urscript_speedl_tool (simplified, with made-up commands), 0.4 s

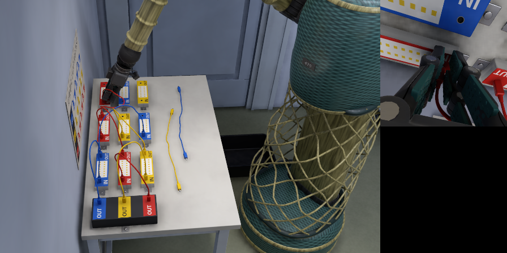R -285 1165 1435, -41 91 -5, 11 0 -99, 11. Camera 1219, 3 68 74, 100 -4 0

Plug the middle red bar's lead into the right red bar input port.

speedl(in_tool([0.010, 0.001, 0.019, 0.00, 0.00, 0.00]), a=5)
rq_move(255)
